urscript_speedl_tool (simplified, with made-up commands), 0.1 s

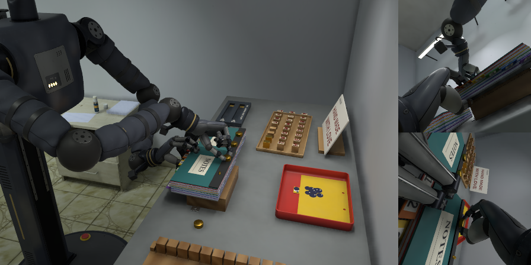R 71 548 923, 50 71 -50, 71 0 71, 7, tips 13 35 122, 16 67 123, 7 45 63, -10 43 56, -22 42 51. L -26 585 989, 93 19 -30, -18 98 6, 35, tips 15 -23 124, 23 -73 125, 6 -72 124, -11 -43 56, -22 -42 51. Base. Camera 1433, -1 45 89, 100 2 0

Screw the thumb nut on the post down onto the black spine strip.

right: speedl(in_tool([0.000, 0.000, 0.000, 0.00, 0.00, 0.00]), a=5)
right: rq_move(255)
right: set_thumb([0.000, 0.000, 0.000])
right: set_index([0.000, 0.000, 0.000])
right: set_middle([0.000, 0.000, 0.000])
right: set_ring([0.000, 0.000, 0.000])
right: set_little([0.000, 0.000, 0.000])
left: speedl(in_tool([0.000, 0.000, 0.000, 0.00, 0.00, 0.00]), a=5)
left: rq_move(203)
left: set_thumb([0.000, 0.000, 0.000])
left: set_index([-0.006, 0.004, -0.010])
left: set_middle([0.000, 0.000, 0.000])
left: set_ring([0.000, 0.000, 0.000])
left: set_little([0.000, 0.000, 0.000])
set_base([0.000, 0.000, 0.00])
